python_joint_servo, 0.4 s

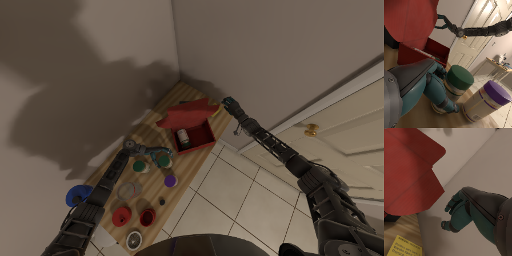R joints 26 43 -56 70 41 28 3, 646 -243 1001, 74 30 -60, 47 39 79, 26, tips 15 26 124, 21 67 125, 4 68 125, -12 68 122. L joints 8 28 -27 67 101 -80 -42, 336 152 897, -69 -52 -50, -60 80 0, 80, tips 15 1 124, 21 -95 125, 4 -95 125, -12 -95 122. Torso joints 643. Base. Camera 217 -4 1702, 38 -3 -93, -7 -100 0
right.servo_j([0.461, 0.745, -0.973, 1.224, 0.707, 0.487, 0.047])
right.gripper.move(0.026)
right.move_thumb(0.015, 0.026, 0.124)
right.move_index(0.021, 0.067, 0.125)
right.move_middle(0.004, 0.068, 0.125)
right.move_ring(-0.012, 0.068, 0.122)
left.servo_j([0.145, 0.497, -0.480, 1.174, 1.762, -1.403, -0.735])
left.gripper.move(0.080)
left.move_thumb(0.015, 0.001, 0.124)
left.move_index(0.021, -0.095, 0.125)
left.move_middle(0.004, -0.095, 0.125)
left.move_ring(-0.012, -0.095, 0.122)
torso.move(0.643)
base.move(0.000, 0.000, 0.000)

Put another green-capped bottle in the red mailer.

right.move_ring(-0.012, 0.069, 0.122)
left.servo_j([0.134, 0.493, -0.481, 1.180, 1.759, -1.393, -0.739])
left.gripper.move(0.077)
left.move_thumb(0.015, -0.005, 0.124)
left.move_index(0.021, -0.089, 0.125)
left.move_middle(0.004, -0.089, 0.125)
left.move_ring(-0.012, -0.089, 0.122)
